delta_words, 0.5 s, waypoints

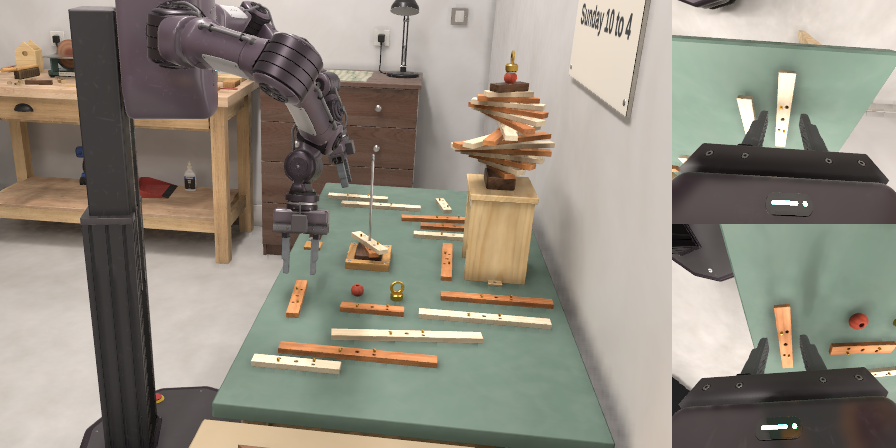R -61 573 1292, -2 97 -26, 100 0 -7, 44. L 43 573 1927, 25 97 -4, 16 0 99, 44. Base. Camera 627, 1 34 94, 100 -2 0

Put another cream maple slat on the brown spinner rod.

R right 1 down 38 near 1 tipaway 0 L right 0
